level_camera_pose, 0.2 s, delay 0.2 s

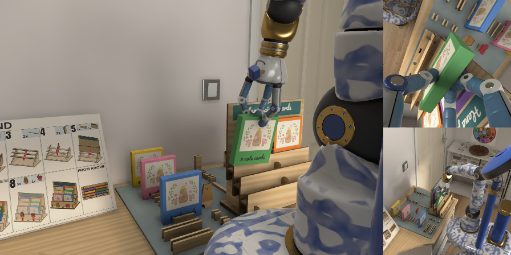R 158 103 643, -16 98 15, -43 -20 88, 12, tips 0 -21 146, 5 9 141, -6 9 141. Base. Camera 382, 0 19 98, 100 1 0
R539526411484598515457480588012t500500500i500500500m500500500 B500500500

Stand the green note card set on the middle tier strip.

R563527422485596524456472585000t500524487i488487490m513488490
